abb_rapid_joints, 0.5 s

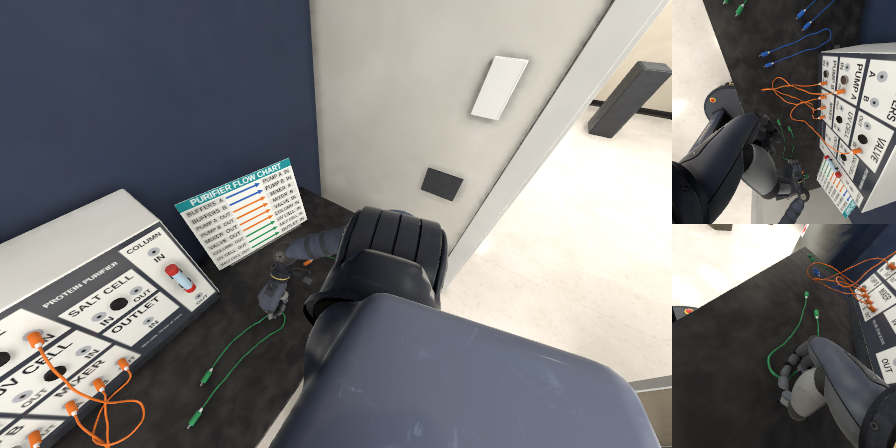R joints 0 50 -29 89 87 -56 -74, 352 -285 14, -9 3 -100, 26 97 0, 0, tips 18 38 107, 19 51 108, 6 45 63, -10 43 56, -22 41 51. L joints 88 82 -88 119 -68 58 -46, 462 231 405, 27 -93 -26, -1 -27 96, 21, tips 17 -22 107, 17 -72 108, 6 -43 74, -10 -40 66, -21 -39 59. Torso joints 878. Base. Head -70 47. Camera 77 -75 769, 23 -64 -74, -94 -34 0
T_ROB_R: MoveAbsJ [-0.1,50.3,-29.5,89.1,87.4,-55.7,-74.1], vmax, fine, tool0;
T_ROB_R: g_MoveTo 0.0;
T_ROB_R: Set_thumb [17.6,38.3,107.0];
T_ROB_R: Set_index [19.1,51.1,108.2];
T_ROB_R: Set_middle [6.3,44.9,63.1];
T_ROB_R: Set_ring [-9.9,42.7,56.3];
T_ROB_R: Set_little [-21.8,41.4,51.1];
T_ROB_L: MoveAbsJ [87.7,82.3,-87.9,119.2,-67.8,58.4,-46.5], vmax, fine, tool0;
T_ROB_L: g_MoveTo 20.9;
T_ROB_L: Set_thumb [17.0,-21.8,106.7];
T_ROB_L: Set_index [16.6,-72.0,108.0];
T_ROB_L: Set_middle [6.5,-43.3,74.1];
T_ROB_L: Set_ring [-9.7,-40.2,66.0];
T_ROB_L: Set_little [-21.1,-39.1,59.2];
Set_torso [877.9];
Set_base [0.0,0.0,0.0];
Set_head [-70.0,47.3];

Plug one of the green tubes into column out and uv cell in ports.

T_ROB_R: g_MoveTo 21.4;
T_ROB_R: Set_thumb [16.6,21.0,107.0];
T_ROB_R: Set_index [16.1,71.8,107.0];
T_ROB_R: Set_middle [6.3,43.5,74.5];
T_ROB_R: Set_ring [-9.9,40.0,64.9];
T_ROB_R: Set_little [-20.7,39.4,59.5];
T_ROB_L: g_MoveTo 21.0;
T_ROB_L: Set_thumb [17.0,-21.2,106.7];
T_ROB_L: Set_index [17.0,-72.7,107.8];
T_ROB_L: Set_middle [6.4,-43.3,74.2];
T_ROB_L: Set_ring [-9.8,-40.1,66.0];
T_ROB_L: Set_little [-21.7,-38.9,59.3];
Set_base [0.1,0.0,0.0];
Set_head [-69.9,47.3];
